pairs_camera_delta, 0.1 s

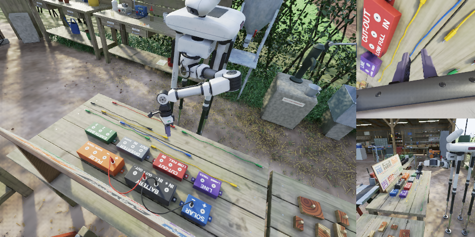R -60 87 949, 7 89 46, -35 -40 84, 22. Base. Camera 854, 9 -70 -71

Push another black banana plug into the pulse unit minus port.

position x=-41 y=-38 z=+33 rotation rx=+3.8 ry=+14.5 rz=-2.0 | base forward=+0 left=+0 turn_left=+0.0
